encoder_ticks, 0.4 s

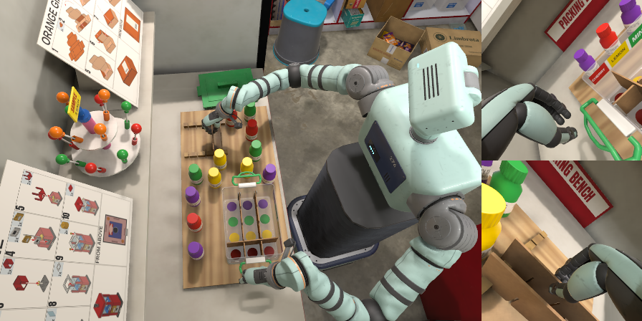R joints 31 51 -14 100 63 -91 62, 554 -350 75, 0 0 -100, 99 -15 0, 0, tips 13 33 104, 17 44 105, 4 45 105. L joints 45 38 -14 110 76 -118 68, 545 210 164, -1 0 -100, -99 15 1, 14, tips 12 -26 105, 18 -52 105, 3 -53 105. Torso joints 237. Base. Camera 617 286 1109, -12 -42 -90, -97 25 1
2401,2624,1892,3191,2760,1013,2751,0,13,33,104,17,44,105,4,45,105,2556,2478,1887,3298,2911,711,2819,14,12,-26,105,18,-52,105,3,-53,105,237,0,0,2048

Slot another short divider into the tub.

2448,2673,1917,3216,2877,945,2740,0,14,44,100,17,35,102,4,40,103,2556,2478,1887,3299,2911,710,2819,14,13,-26,105,18,-52,105,3,-53,105,237,0,0,2048
